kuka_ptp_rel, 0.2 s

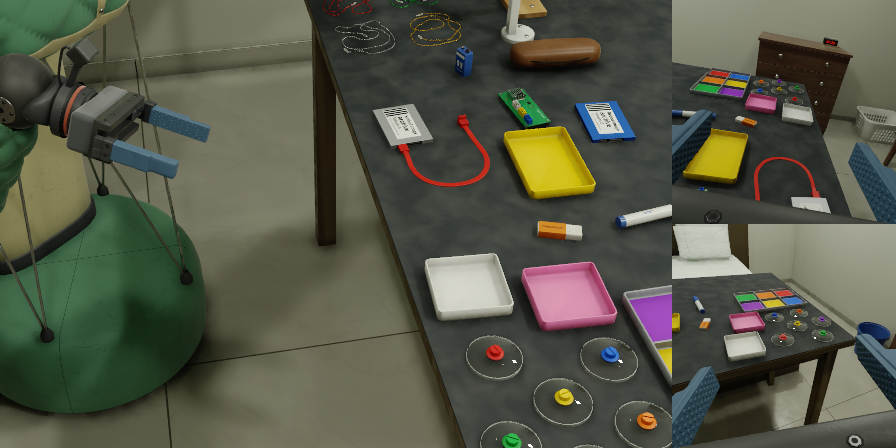R joints 19 24 5 135 -139 72 -16, 717 -282 249, 90 39 -21, 44 -85 29, 110. L joints 13 73 -14 127 -88 16 -18, 701 329 229, 71 -69 -11, -70 -72 -4, 110. Torso joints 567. Camera 1437 -912 966, -46 59 -66, 79 62 0

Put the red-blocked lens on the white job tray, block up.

R: PTP_REL {A1 4.93, A2 -1.69, A3 -4.38, A4 -4.98, A5 -3.76, A6 5.30, A7 3.00}
R: GRIP(104.0)
L: PTP_REL {A1 -0.16, A2 0.10, A3 0.07, A4 0.06, A5 0.00, A6 -0.13, A7 -0.01}
